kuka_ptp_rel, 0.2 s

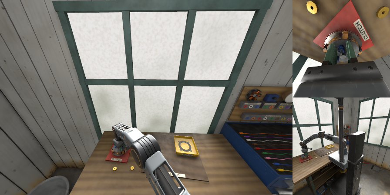R joints -39 60 59 0 60 -16, 528 380 80, 1 0 -100, -82 57 -1, 28. Torso joints 574. Base. Camera 32 170 771, 89 3 -46, 4 -100 0

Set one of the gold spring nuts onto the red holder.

PTP_REL {A1 0.16, A2 -1.85, A3 0.45, A4 0.02, A5 1.42, A6 -0.92}
